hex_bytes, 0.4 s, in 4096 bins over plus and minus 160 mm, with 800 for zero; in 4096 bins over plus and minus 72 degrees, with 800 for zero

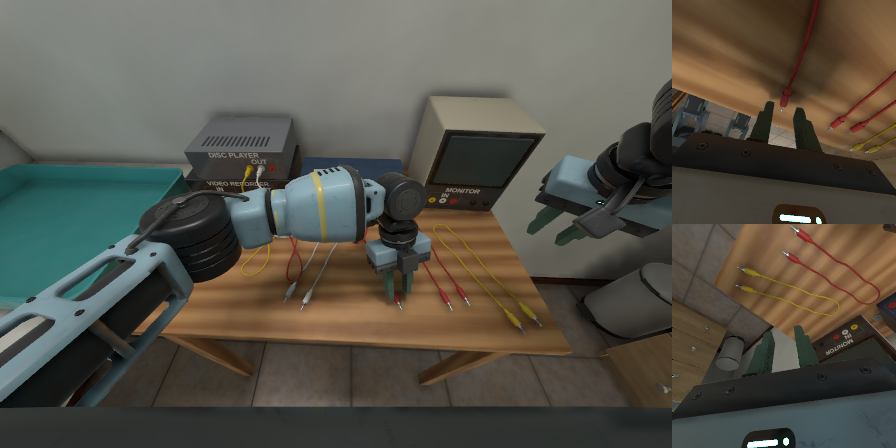R 341 277 227, 14 97 19, -81 0 58, 29. L 130 444 205, 12 91 -39, 96 -1 29, 28. Base. Head 0 49. Camera 481, 0 75 66, 100 0 0

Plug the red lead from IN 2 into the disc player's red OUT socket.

800800800800800800BD98797F08F57F28057E4BDA800800800800800
